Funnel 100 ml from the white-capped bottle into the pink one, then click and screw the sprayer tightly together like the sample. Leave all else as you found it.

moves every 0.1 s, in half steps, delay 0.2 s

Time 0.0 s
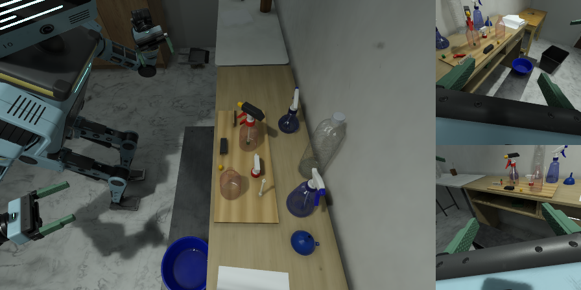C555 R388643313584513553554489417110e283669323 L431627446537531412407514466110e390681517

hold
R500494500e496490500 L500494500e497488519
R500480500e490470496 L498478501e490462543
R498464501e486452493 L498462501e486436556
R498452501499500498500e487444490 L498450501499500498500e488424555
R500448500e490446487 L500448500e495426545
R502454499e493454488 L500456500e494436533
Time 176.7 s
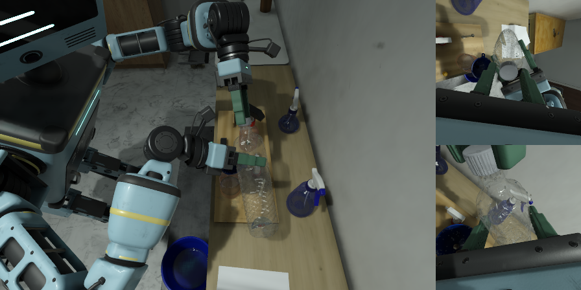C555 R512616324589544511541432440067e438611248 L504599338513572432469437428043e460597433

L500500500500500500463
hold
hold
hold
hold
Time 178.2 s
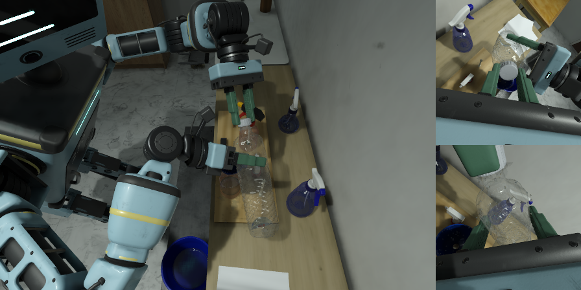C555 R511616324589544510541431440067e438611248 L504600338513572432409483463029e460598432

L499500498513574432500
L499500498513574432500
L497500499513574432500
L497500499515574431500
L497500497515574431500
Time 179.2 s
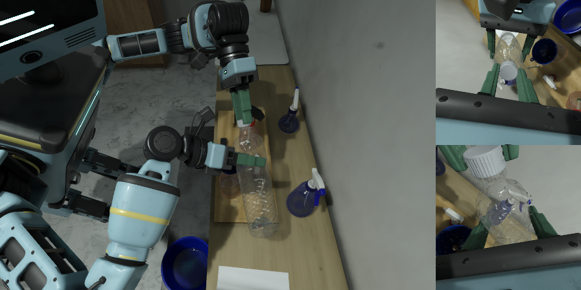C555 R511616324590543510540431439067e438612248 L504600337514572432462567563030e461599432

hold
hold
L501500502501502497500
L501500502501506493500
L501500502503508492500
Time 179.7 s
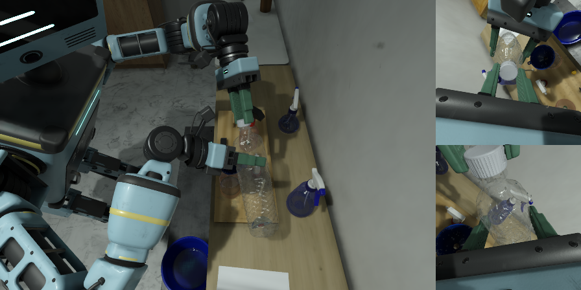C555 R511616324589544511541431440067e438611248 L504600337515572432455566560029e461599432

L501500502502510490500
L500500500504512488500
L500500500504512490500
L500500500504510490500
L501500502502510488500
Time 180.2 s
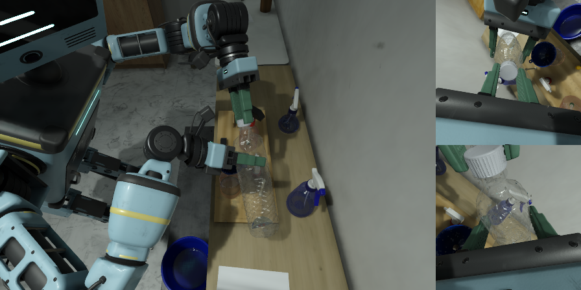C555 R512616324590543510539431439067e438612248 L504599337515572432464568564029e461599432

L501500502502512488500
L501500502504512490500
L500500500504512488500
L498500501504512488500
L498502501504512490500
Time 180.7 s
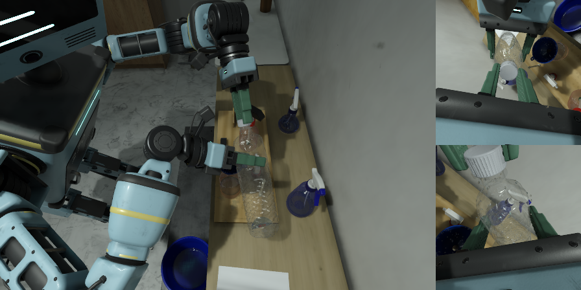C555 R512616324590542509538431439067e438612248 L505599337514572432474569567029e461599431

L500500500503510492500
L500500500501508493500
L498500501501506493500
L498500501501508493500
L498500501501508493500
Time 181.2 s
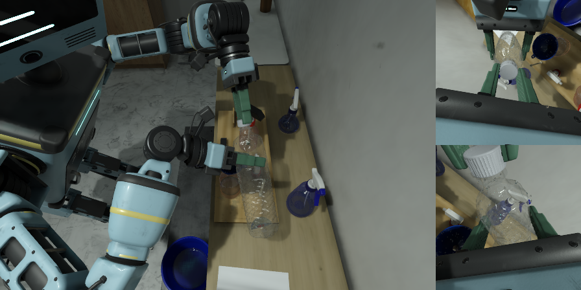C555 R512616324590542509538431439067e438612248 L505599337514572432482570569030e461599431

L500502500501508493500
L500500500504508494500
L498500501504508494500
L498500501501506493500
L498502501501506493500
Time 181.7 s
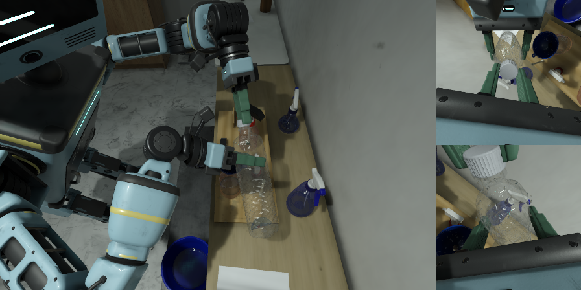C555 R511616324590542509538431439067e438612248 L505599337514572432486570570030e461599432

L500502500501508493500
L500500500502510490500
L500500500504512490500
L498500501503510492500
hold
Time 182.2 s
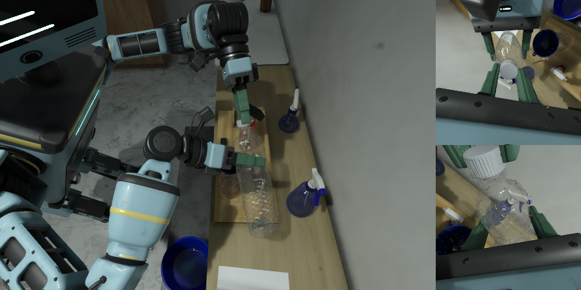C555 R511616324590542509538431439067e438612248 L505600337515571432491570571030e461599432

hold
hold
L500500500500500500500
L500500500501498502500
L500500500501498502500
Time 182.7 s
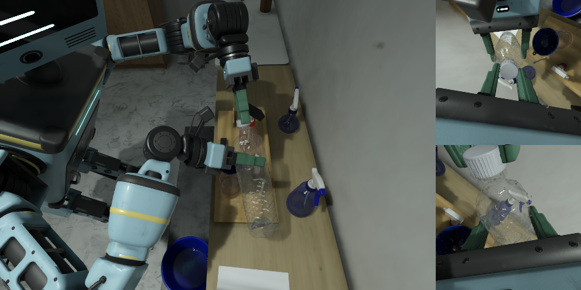C555 R511616324590542509538431439067e438612248 L504599337515572432494569572030e461599432

hold
hold
hold
hold
hold
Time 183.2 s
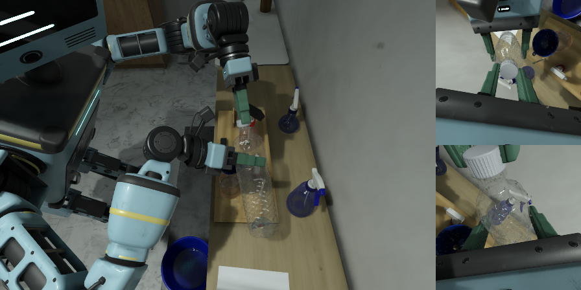C555 R511616324590543510540431439067e438612248 L505599337515572432491569572030e461598431

hold
hold
hold
hold
hold
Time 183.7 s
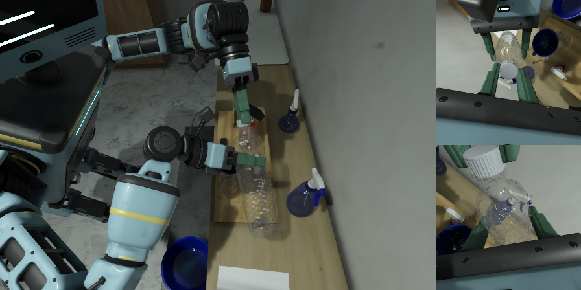C555 R511616324590543510539431439067e438612248 L505599337515572432491569572030e461598431

hold
hold
hold
hold
R500500500499498503500
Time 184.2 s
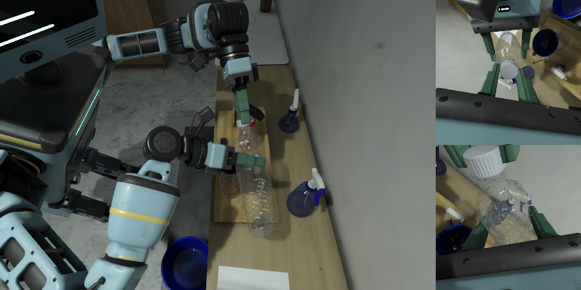C555 R511616324590543510540431439067e438612248 L505599337515572432491569572030e461598431

hold
hold
hold
hold
hold
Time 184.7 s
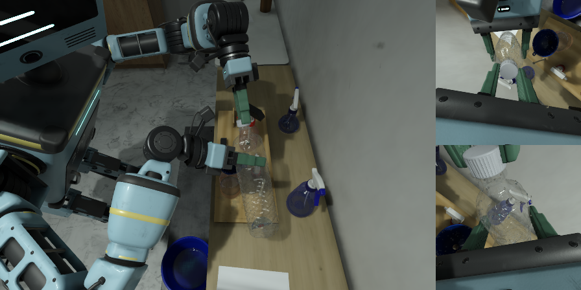C555 R511616324590543510540431440067e438612248 L505599337515572432491569571030e461598432

hold
hold
hold
hold
L498502501502502499522
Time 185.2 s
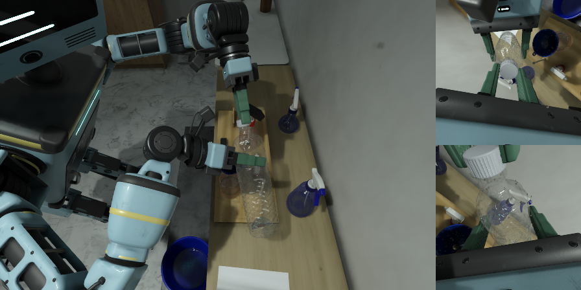C555 R511616324590543510540431440067e438612248 L505599337515572432491569571030e461599432

hold
hold
hold
hold
hold
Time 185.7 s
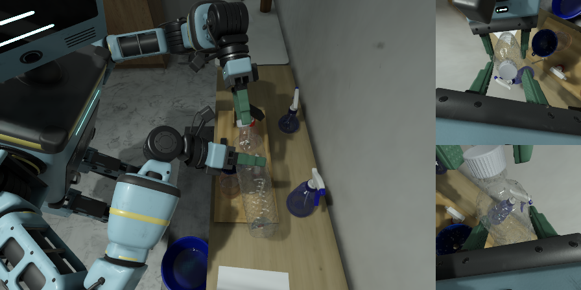C555 R511616324589544511541431440067e438611248 L504600337514572432492569572052e461599431

hold
hold
L498488510
L495476524498498501500
L492464542499494503500
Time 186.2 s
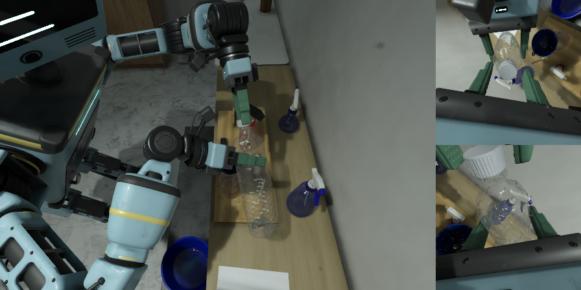C555 R511616324589544510541431440067e438611248 L504600337514572432492569572052e461598431

L490462554502488510500
L491474562501470523500
R500498500502502499500 L494494563502452536500
R504488505506506500500 L496506564503440544500
R508476510513510499500 L495510567504434546500
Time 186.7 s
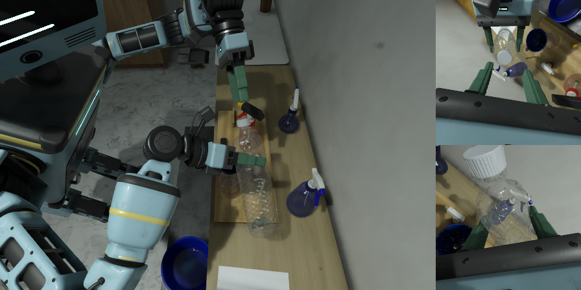C555 R511616324589544511541431440067e438611248 L502592349516574434478567570052e459595439

R513458516522516500500 L495514567503432544500
R520444522530522500500 L495514567502430542500
R529432529539526499500 L497512566502430540500
R538430534544530497500 L497512566501428539540
R548442543546532496500 L495512567500426537500
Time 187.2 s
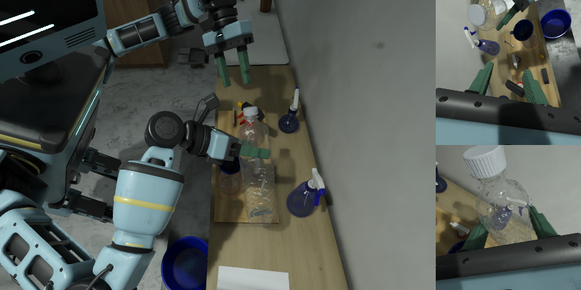C555 R514608327590542507533442425067e442610254 L502595367520583448420544540052e456592450

R560462551542530498500 L495510567499426533500
R571486557540526497500e531486585 L495510567500426530500
R581506560537524495500e522470575 L496512564501426528500
R586524555533522495500e518458569 L496510558499432524500
R584538547526516496500e513466562 L496510549499442520500
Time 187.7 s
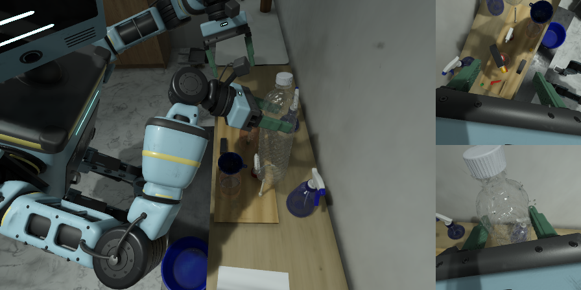C555 R529595339592539498508477403067e453607275 L501598385523590464404515476092e453590459

R582554535518512497500e505474554 L497506536502458514500
R579564524512508497500e506486556 L498500520501474508500
R576576512e504502550 L499502509500488504500
R572588502e502520547
R561578501e502520547
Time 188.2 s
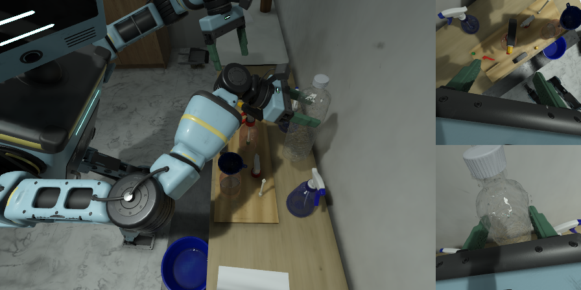C555 R551606350593537493492499400067e456599293 L500599396523594475424501435092e450588464

R548574500e501522545
R532560500e499514535
R522544500e498508527
R513530499e499510518
R506520498e501508508
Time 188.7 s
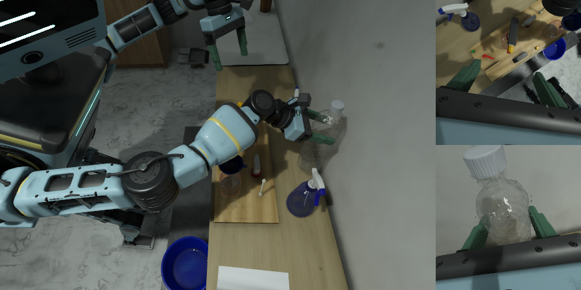C555 R566625351593537493492499400067e456603305 L500600396522594475425500434092e450588464

R504508498
hold
hold
hold
hold
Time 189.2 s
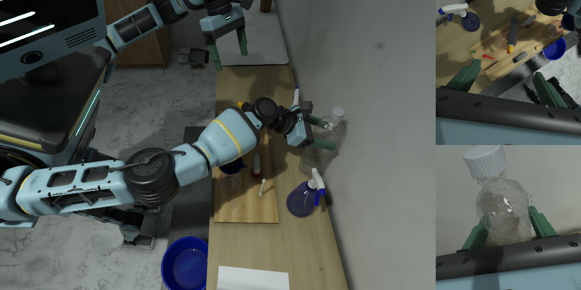C555 R568630350593537493493499400067e456605308 L500600396522594475425500434092e450589464

hold
hold
hold
hold
hold
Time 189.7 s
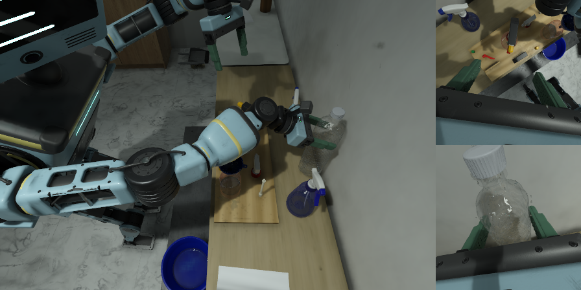C555 R568630350593537493493499400067e456605308 L500600396522594475425500434092e450589464

hold
hold
hold
hold
hold
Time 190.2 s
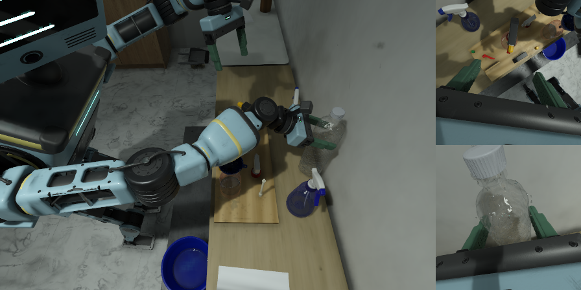C555 R568630350593537493493499400067e456605308 L500600396522594475425500434092e450589464

hold
hold
hold
hold
hold
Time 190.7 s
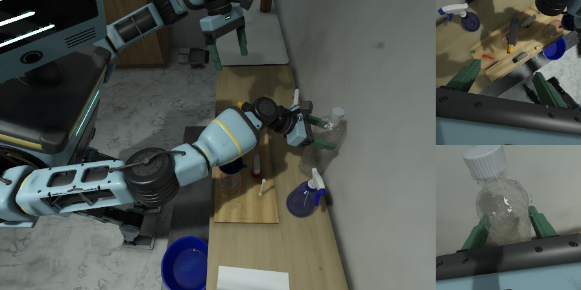C555 R568630350593537493493499400067e456605308 L500600396522594475425500434092e450589464

hold
hold
hold
hold
hold
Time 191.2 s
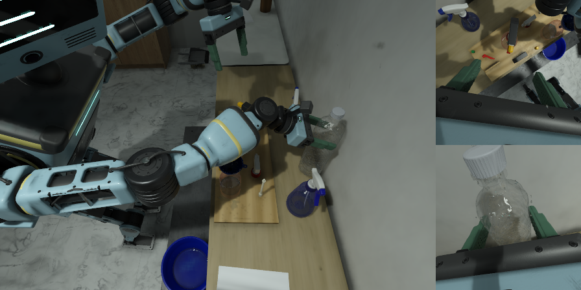C555 R568630350593537493493499400067e456605308 L500600396522594475425500434092e450589464

hold
hold
hold
hold
hold
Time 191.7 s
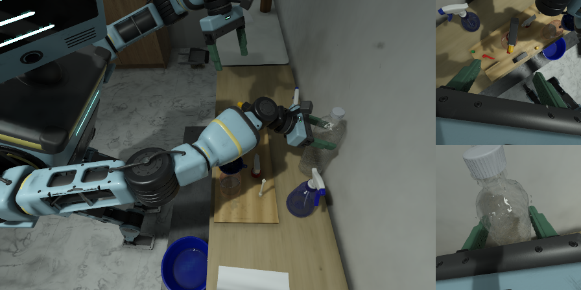C555 R568630350593537493493499400067e456605308 L500600396522594475425500434092e450589464

hold
hold
hold
hold
hold
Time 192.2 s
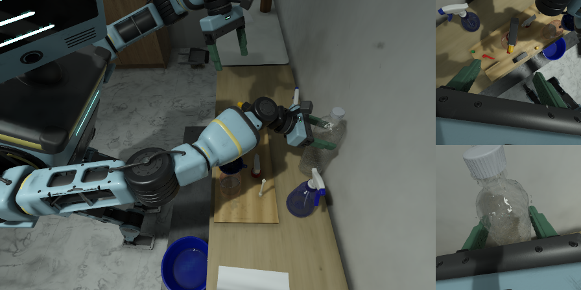C555 R568630350593537493493499400067e456605308 L500600396522594475425500434092e450589464

hold
hold
hold
hold
hold
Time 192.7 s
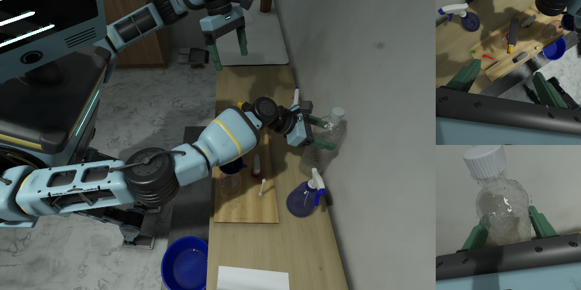C555 R568630350593537493493499400067e456605308 L500600396522594475425500434092e450589464

hold
hold
R498506501
R498510501
R498512501501498502500
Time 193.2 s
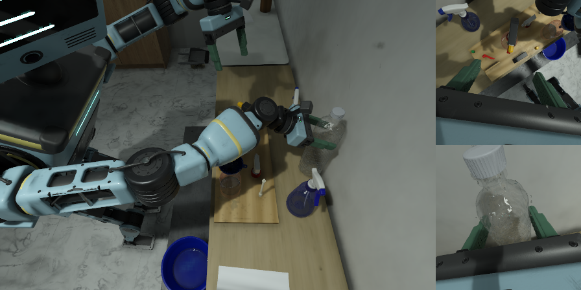C555 R568630350593537493493499400067e456605308 L500600396522594475425500434092e450589464

R498510501
R500508500
hold
hold
hold
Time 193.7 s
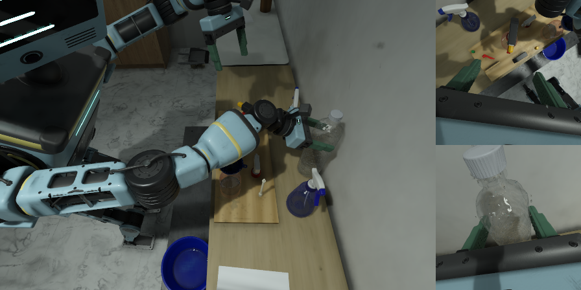C555 R568632351592538494494499400067e456606307 L500600396522594475425500434092e450589464

hold
hold
R500504500
R500506500
R500510500
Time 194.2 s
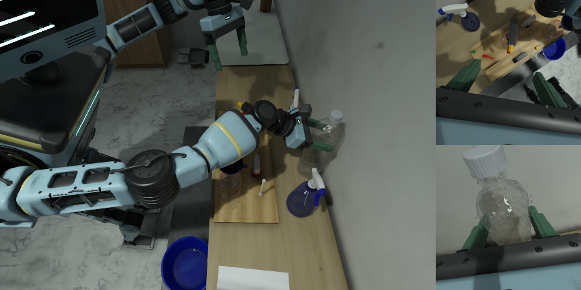C555 R568632351592538494493499400067e456606307 L500600396522594475425500434092e450589464

R500510500
R500510500
R498510501
R500500500
hold
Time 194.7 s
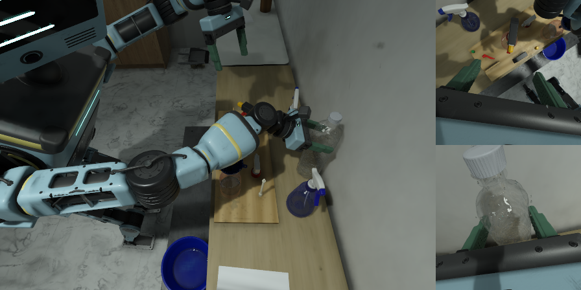C555 R568634351592538494494499400067e456607307 L500600396522594475425500434092e450589464

hold
hold
hold
hold
hold
